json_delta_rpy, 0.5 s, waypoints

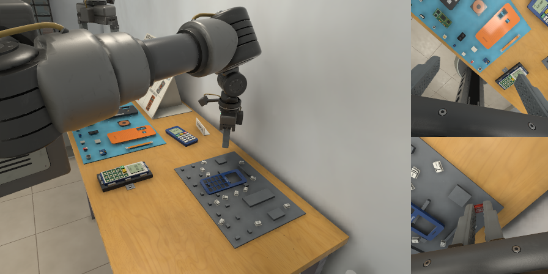R 623 -75 910, 0 -1 -100, 73 69 0, 13. L 381 264 1172, 0 0 -100, 39 -92 0, 110. Base. Camera 48 -606 1384, 58 64 -51, 76 -65 5

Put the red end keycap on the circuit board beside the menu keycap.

{"right": {"position": {"x": -201.5, "y": 51.0, "z": 10.1}, "rotation": {"roll": 0.3, "pitch": 0.1, "yaw": 21.9}, "grip": 0.09}, "left": {"position": {"x": -0.2, "y": -0.2, "z": 0.1}}, "base": {"forward": 0.1, "left": 0.0, "turn_left": 0.0}}
